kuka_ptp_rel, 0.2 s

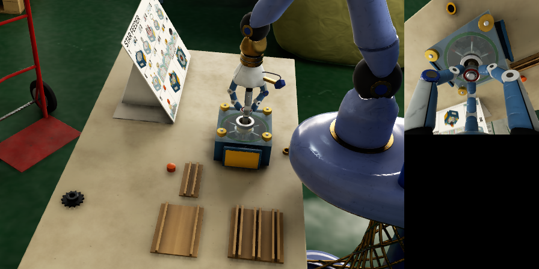R joints -13 16 -22 135 12 31 -63, 372 -42 134, -1 0 -100, 72 69 0, 29, tips 0 -23 146, 19 11 146, -20 11 146. Torso joints 591. Base. Camera 149 1163 980, 22 -76 -61, -95 -31 4

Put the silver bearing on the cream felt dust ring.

PTP_REL {A1 0.57, A2 0.85, A3 0.48, A4 0.20, A5 0.75, A6 -1.00, A7 -0.79}
GRIP(14.4)
